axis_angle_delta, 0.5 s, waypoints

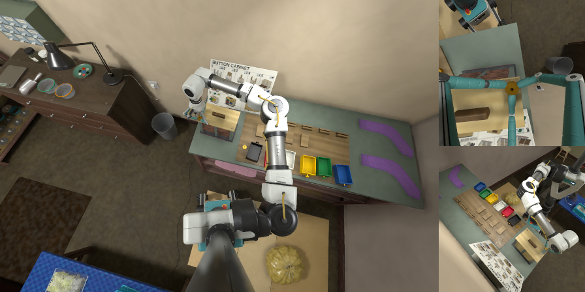R 600 61 160, 0 0 -100, 87 48 0, 22, tips 0 -18 166, 16 9 167, -14 8 167. Base. Camera 100 -8 1029, 35 -3 -94, -9 -100 0

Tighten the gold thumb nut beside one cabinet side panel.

position: 0.0 0.0 0.0; rotation: 0.00 0.00 -1.00 68.6; gripper: 0.7; thumb: 0.0 0.6 -0.3; index: -0.9 -0.4 -0.4; middle: 0.8 -0.5 -0.5
base: 0.0 0.0 0.0
